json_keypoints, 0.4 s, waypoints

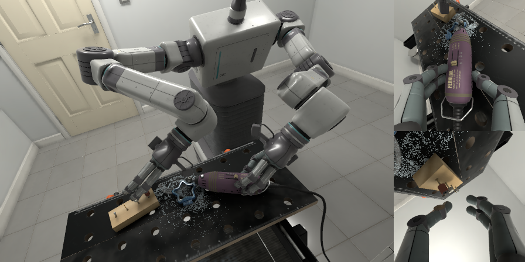R 648 -545 79, 19 -88 -44, 84 -8 53, 26, tips 0 -22 146, 12 21 147, -12 21 147. L 717 -284 35, -10 -73 -68, -78 48 -40, 42, tips 0 30 145, 12 -28 146, -12 -30 147. Camera 988 -438 466, -76 17 -63, 34 93 -16
{"right": {"points": [625.5, -439.6, 131.8, 628.7, -543.1, 67.0, 667.5, -546.9, 91.4], "thumb": [0.0, -22.2, 145.6], "index": [11.5, 21.0, 146.7], "middle": [-11.5, 20.8, 146.9]}, "left": {"points": [729.0, -196.7, 116.1, 692.7, -269.1, 22.3, 740.9, -299.0, 47.1], "thumb": [0.0, 30.1, 144.9], "index": [11.5, -27.9, 146.4], "middle": [-11.5, -29.9, 146.6]}}

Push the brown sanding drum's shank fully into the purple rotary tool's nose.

{"right": {"points": [622.2, -409.5, 124.4, 621.1, -513.6, 60.2, 661.4, -517.7, 83.2], "thumb": [0.0, -22.1, 145.7], "index": [11.5, 21.8, 146.7], "middle": [-11.5, 20.5, 146.8]}, "left": {"points": [728.8, -196.8, 116.3, 698.2, -272.7, 25.4, 734.9, -295.4, 44.3], "thumb": [0.0, 7.4, 137.1], "index": [11.5, -11.5, 142.0], "middle": [-11.5, -11.0, 141.0]}}
